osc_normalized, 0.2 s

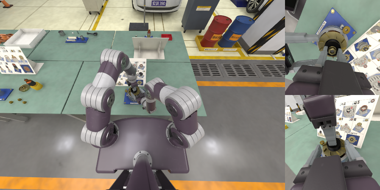R 428 56 175, 80 53 -28, 55 -83 0, 78. L 470 82 171, 0 0 -100, 89 46 0, 33. Base. Head 0 62. Camera 8 1 907, 47 0 -88, 0 -100 0

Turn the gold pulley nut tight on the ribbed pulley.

[0.000, 0.000, 0.000, 0.000, 0.000, 0.000, -0.65, 0.002, -0.003, -0.005, -0.002, 0.007, 0.002, 0.99, 0.000, 0.000, 0.000, 0.000, 0.000]
